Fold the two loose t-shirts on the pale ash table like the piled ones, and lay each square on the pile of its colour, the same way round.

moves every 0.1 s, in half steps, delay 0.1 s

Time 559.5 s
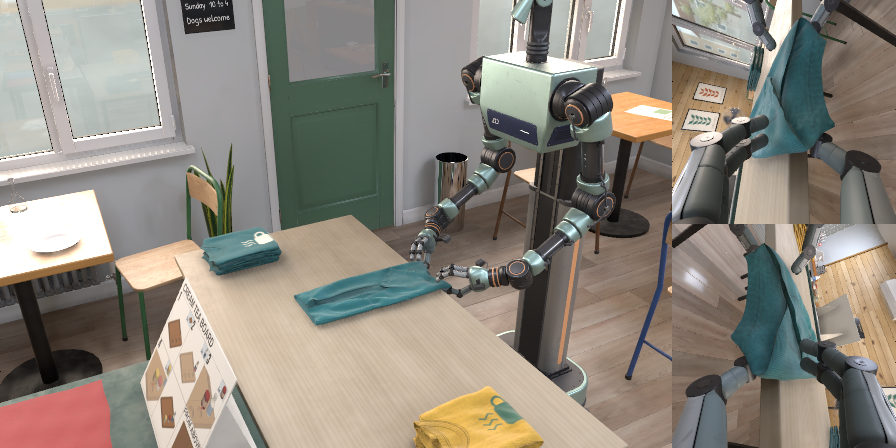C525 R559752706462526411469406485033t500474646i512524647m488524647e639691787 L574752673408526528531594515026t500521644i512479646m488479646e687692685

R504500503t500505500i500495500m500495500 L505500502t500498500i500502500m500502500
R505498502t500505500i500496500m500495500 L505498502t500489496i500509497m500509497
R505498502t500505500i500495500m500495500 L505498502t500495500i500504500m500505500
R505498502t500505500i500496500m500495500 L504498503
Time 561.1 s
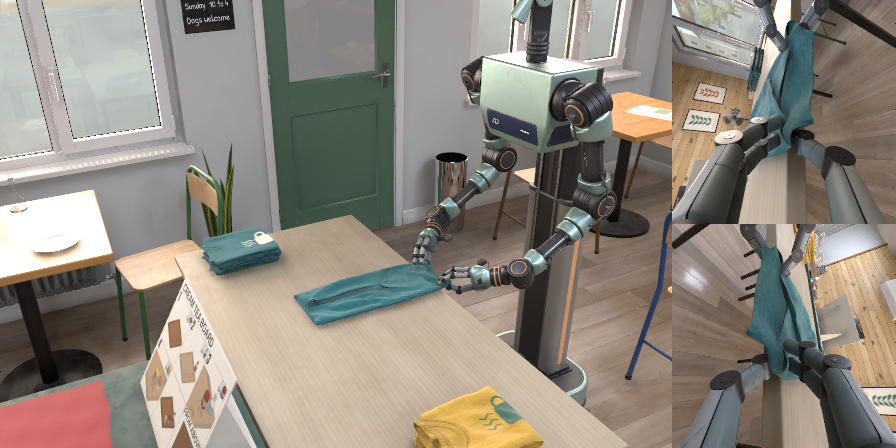C525 R560752707462526411469406485001t500488647i512506648m488506649e640691788 L576752674408526528531594515001t500510647i512493648m488491649e688691686

Rt500529484i500479488m500479488 Lt500484493i500510495m500514494
Rt500529484m500477488 Lt500476488i500515491m500520490
Lt500471483i500520488m500524487
Lt500472484i500520489
hold
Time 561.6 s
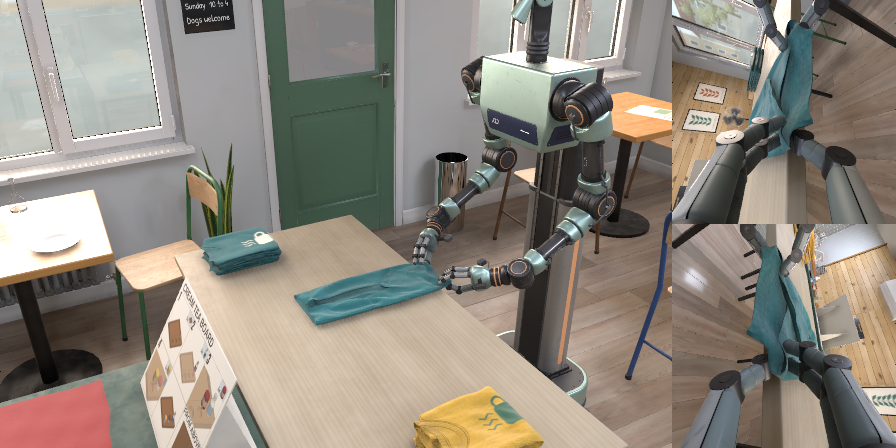C525 R560752707462526411469406485000t500490647i512507648m488507648e640691788 L575752674408526528531594514000t500507646i512494647m488492648e688691686

R502502499 L503500501
hold
hold
hold
hold
Lm500524488
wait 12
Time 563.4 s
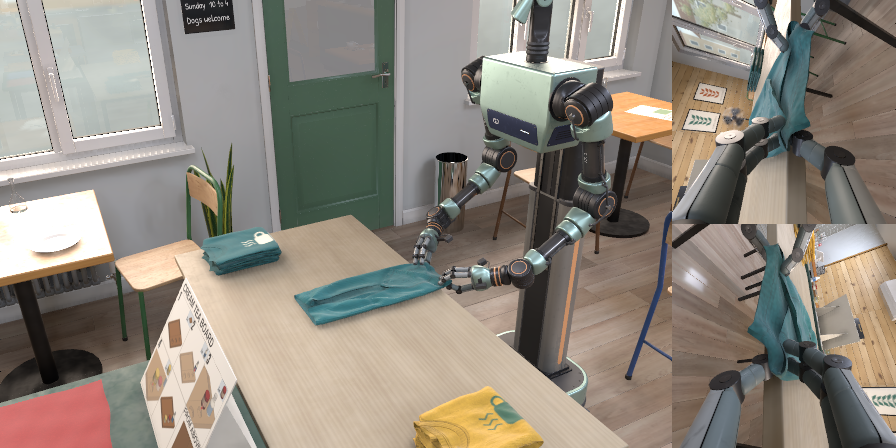C525 R560752706462526411469406485000t500490647i512507648m488507648e640691788 L576752674408526528531594514000t500507646i512494647m488492648e688691686

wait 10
R500494500501500497500 L500494500501500497500
R500488500503500496500 L500488500503500496500
R500482500502500495500 L500482500503500494500
R500478500503500492500 L498480501503500494500
R499476498504500491500m500478488 L498476501504500491500
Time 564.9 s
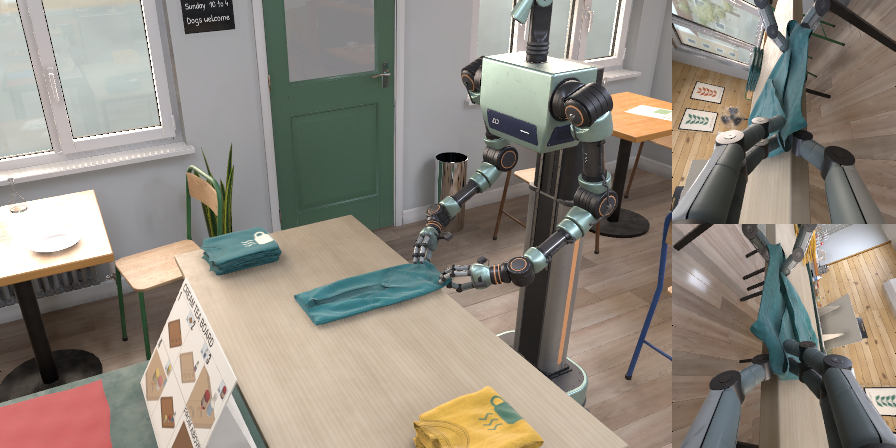C525 R560750706463529412466407484000t500490647i512507648m488506648e642690788 L576750673408529528534593516000t500507646i512494647m488493648e690691687

R497476499505500488500 L497476499505500488500
R496474497506500486500 L495474498507500487500
R494474497508500485500 L494474497508500485500
R491474496508500485500 L494474497508500485500
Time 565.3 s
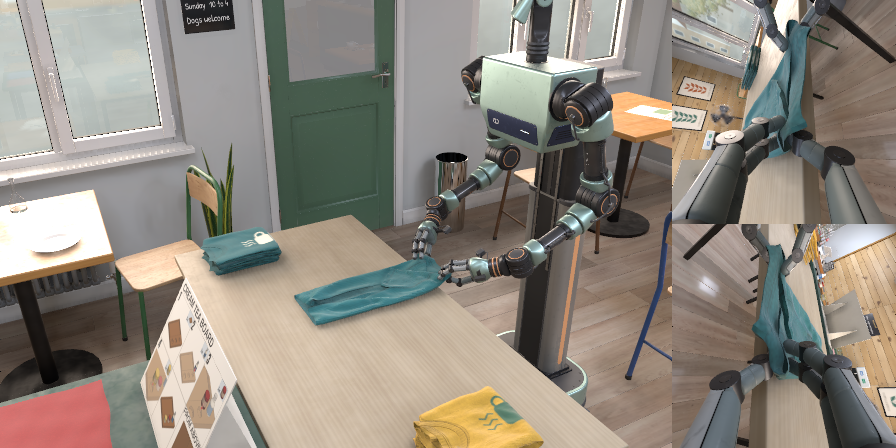C525 R560745706466536413458411480000t500490647i512507648m488506648e644689788 L575745673411535529542589520000t500507646i512494647m488493648e691690688

R491476496506500486500 L494476497508500485500
R491476496506500486500 L491478496508500485500
R492480497506500486500 L491480496507500487500
R494482497505500488500 L494482497505500488500
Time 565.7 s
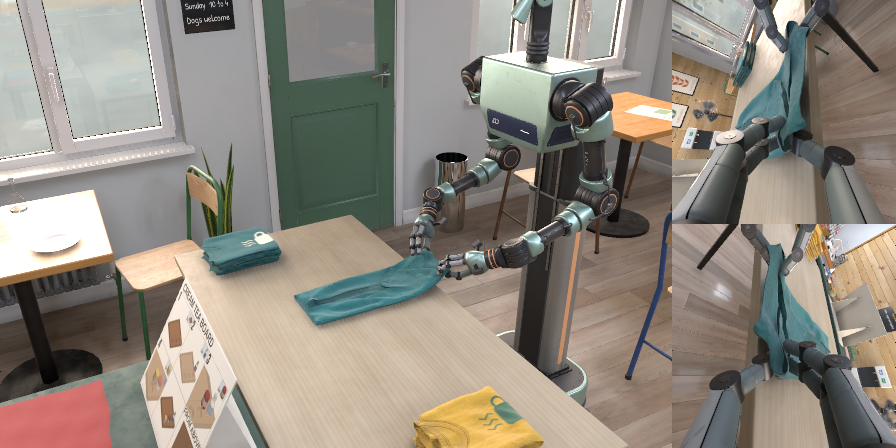C525 R558741705470543415449417476000t500490647i512507648m488506648e643690787 L573741672416543531551582524000t500507646i512494647m488493648e690691688

R496486497504500491500 L495484498504500491500
R497492499
L500496500
hold
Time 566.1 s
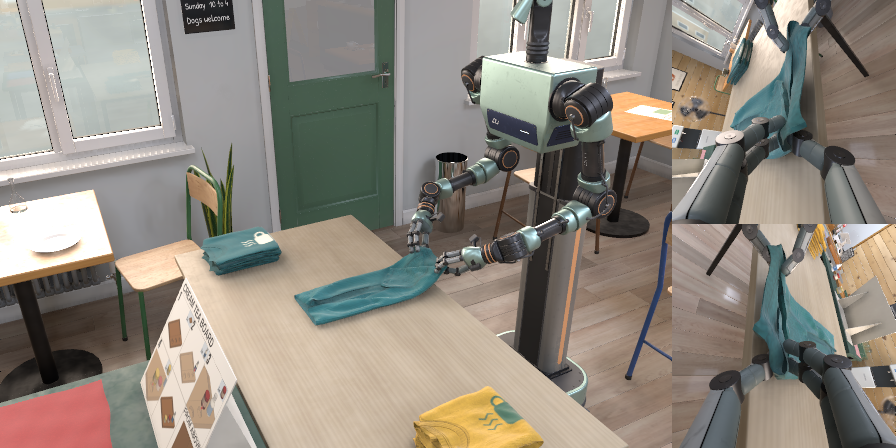C525 R557739705472547416445421474000t500490647i512507648m488506648e642690787 L572738672418547532555579526000t500506646i512494647m488493648e689691687

hold
hold
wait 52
R496488497503500494500 L496490497503500494500
R493480495505500488500 L491482496507500487500
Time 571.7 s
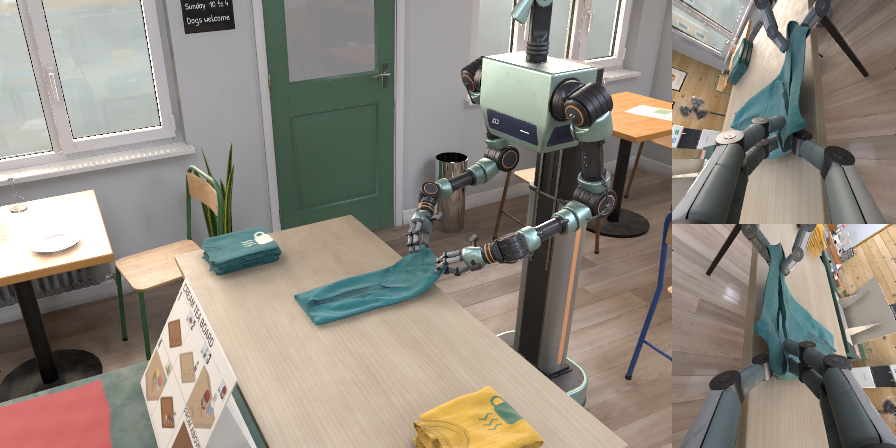C525 R557738705473548416444422473000t500490647i512507648m488506648e642690787 L572738672418548533556578527000t500506646i512494647m488494648e689691687

R487472493507500483500 L486474494509502484500
R486472494508498480500 L485470492510502481500
R480470492508498477500 L484468491509500479500
R479468491510500477500 L481466490511500478500
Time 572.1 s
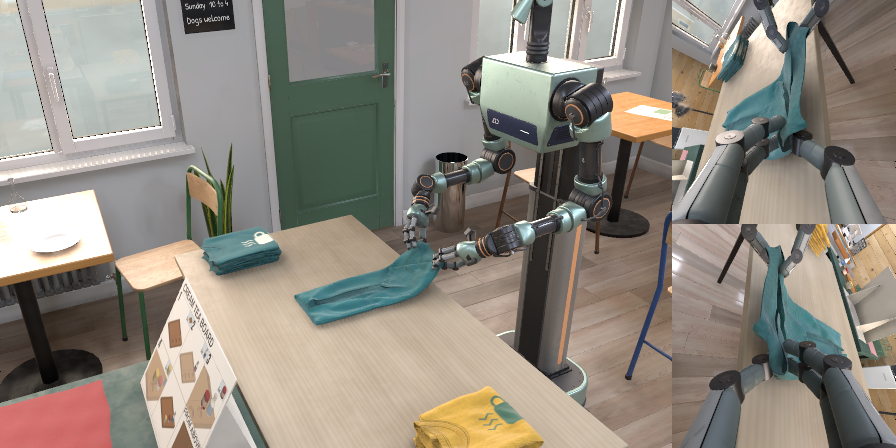C525 R553733703481555419434432469000t500490647i512507648m488506648e636692784 L569733670426556537566568531000t500506646i512494647m488494648e683693684

R479464491512500476500 L477464490512500476500t500475485
R477464490511498474500 L476466488514502475500
R473466487511498474500 L476466488514502475500
R473468487511500474500 L473468487512500476500
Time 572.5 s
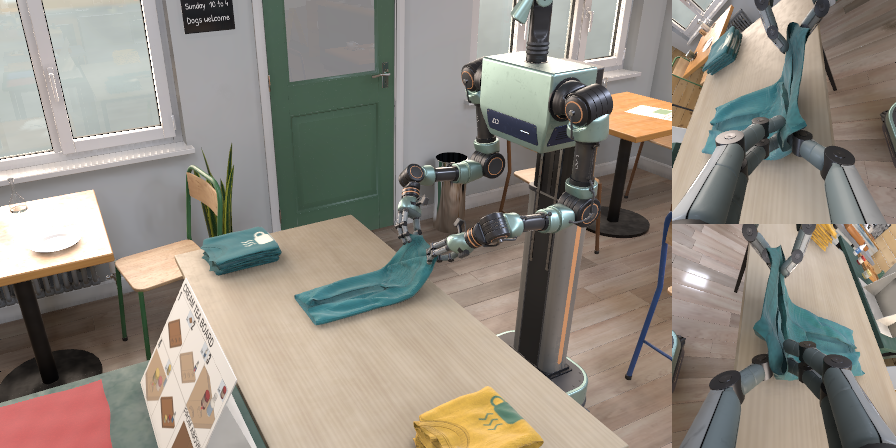C525 R549726701492564424423448464000t500489647i512507648m488506648e625694780 L564726668437564543577552536000t500506646i512494647m488494648e672695679

R471468488512500476500 L470468486512500476500
R471470488510498477500 L470470486513500477500
R470474486508498477500 L472472485511502478500
R472476485509500479500 L472474485510502481500
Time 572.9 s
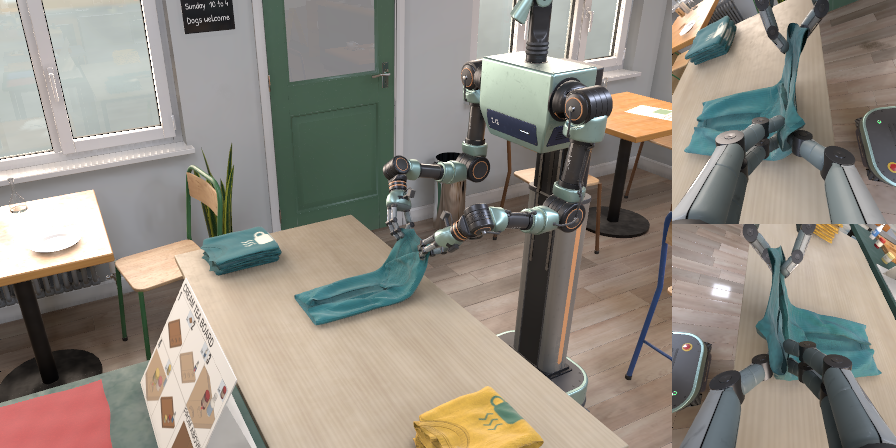C525 R542721698504570429415465460000t500489647i512507648m488506647e610694774 L558720665448570549585535540000t500506646i512494647m488494648e658694672

R473476487509500479500 L473476487510500481500
R476478488509500482500 L476480488509500482500
R478482489505500484500 L479482491508500485500
R484486491504500486500 L482484491507500487500
